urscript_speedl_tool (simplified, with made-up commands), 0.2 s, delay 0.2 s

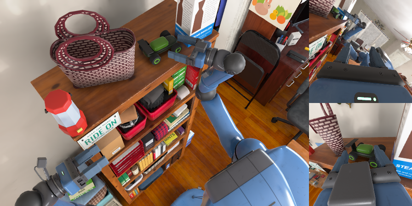R 69 717 642, -90 6 43, 43 0 90, 80. L -179 723 222, 78 0 62, 55 -47 -69, 57. Camera 2627, -1 87 48, 100 2 0

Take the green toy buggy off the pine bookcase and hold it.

right: speedl(in_tool([-0.017, 0.026, 0.070, -0.10, -0.06, -0.01]), a=5)
right: rq_move(38)
left: speedl(in_tool([0.004, 0.001, -0.001, 0.01, -0.02, 0.03]), a=5)
left: rq_move(100)
